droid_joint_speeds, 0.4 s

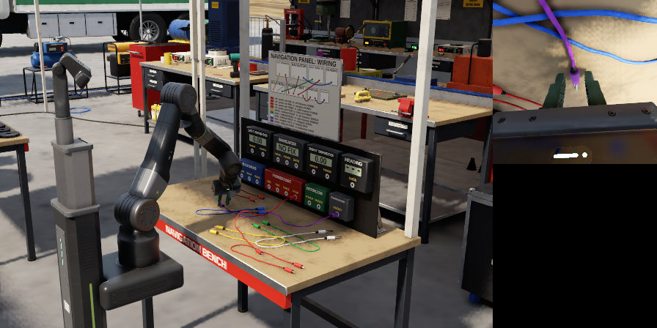R joints -16 38 91 38 42 -84, 539 177 22, 14 47 -87, -96 28 0, 28. Torso joints 339. Base. Camera -794 -1802 878, 57 77 -28, 81 -59 0

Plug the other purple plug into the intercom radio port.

[-0.02, 0.04, -0.01, 0.00, -0.02, 0.01, 1.00, 0.000, 0.000, 0.000, 0.000]
